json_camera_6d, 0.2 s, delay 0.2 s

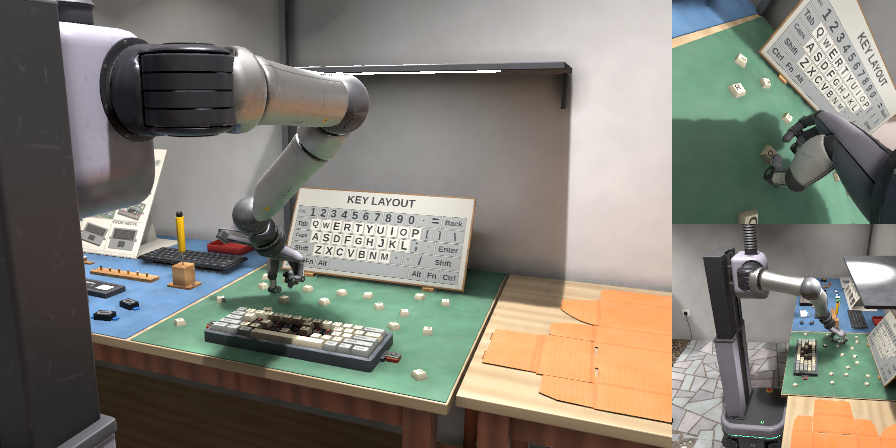R -103 137 1198, 0 98 22, 62 -17 77, 12, tips 14 22 90, 14 57 91, 6 36 62, -8 34 55. Base. Camera 421, -1 -97 -22
{"arm": {"position": [-0.103, 0.137, 1.198], "rotation": [-0.785, -0.134, 0.605, 0.619, -0.175, 0.765], "gripper": 0.012, "thumb": [0.014, 0.022, 0.090], "index": [0.014, 0.057, 0.091], "middle": [0.006, 0.036, 0.062], "ring": [-0.008, 0.034, 0.055]}, "base": [0.000, 0.000, 0.000]}

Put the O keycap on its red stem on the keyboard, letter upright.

{"arm": {"position": [-0.103, 0.157, 1.202], "rotation": [-0.785, -0.133, 0.605, 0.619, -0.175, 0.766], "gripper": 0.011, "thumb": [0.014, 0.024, 0.090], "index": [0.014, 0.055, 0.091], "middle": [0.006, 0.036, 0.062], "ring": [-0.008, 0.034, 0.055]}, "base": [0.000, 0.000, 0.000]}
